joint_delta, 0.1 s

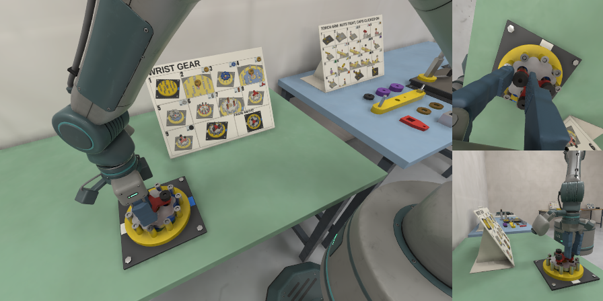R joints -37 43 94 0 42 135, 502 362 79, 0 1 -100, 99 -13 0, 26. Torso joints 230. Camera 175 368 499, 57 -45 -69, -65 -76 -4

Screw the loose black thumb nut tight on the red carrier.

R503496506500503772491
